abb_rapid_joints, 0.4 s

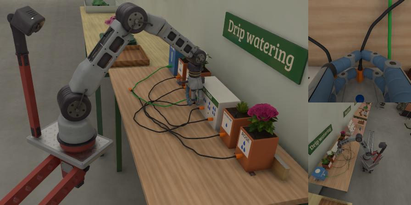R joints 35 32 96 0 50 -82, 795 -337 51, 4 -3 -100, 67 74 0, 0, tips 18 -3 147, 18 9 148, -18 13 146, -18 -12 146. Torso joints 329. Base. Camera -492 -859 777, 76 45 -47, 52 -85 4
MoveAbsJ [34.6,31.9,95.5,-0.4,49.9,-82.3], vmax, fine, tool0;
g_MoveTo 0.0;
Set_thumb [18.3,-3.3,146.9];
Set_index [18.4,9.3,147.6];
Set_middle [-18.4,12.7,145.5];
Set_ring [-18.4,-11.9,145.7];
Set_torso [328.6];
Set_base [0.0,0.0,0.0];

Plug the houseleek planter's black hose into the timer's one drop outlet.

MoveAbsJ [34.5,30.8,96.8,-0.5,48.5,-82.1], vmax, fine, tool0;
Set_thumb [18.2,27.7,124.9];
Set_index [18.4,-35.5,112.9];
Set_middle [-18.4,-27.3,118.6];
Set_ring [-18.4,27.2,117.8];
